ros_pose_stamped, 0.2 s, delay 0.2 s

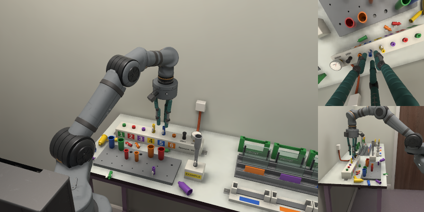R 642 -83 938, 2 2 -100, -40 92 1, 27. Base. Camera -390 -394 1641, 82 27 -50, 32 -95 2
pose: {position: {x: 0.6423, y: -0.0834, z: 0.9380}, orientation: {x: -0.202, y: 0.979, z: 0.007, w: 0.010}}
gripper: {position: 0.0268}
base: {forward: 0.0000, left: 0.0000, turn_left: 0.000}

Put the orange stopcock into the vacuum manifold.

pose: {position: {x: 0.6214, y: -0.0481, z: 0.9523}, orientation: {x: 0.161, y: 0.983, z: 0.072, w: 0.052}}
gripper: {position: 0.0220}
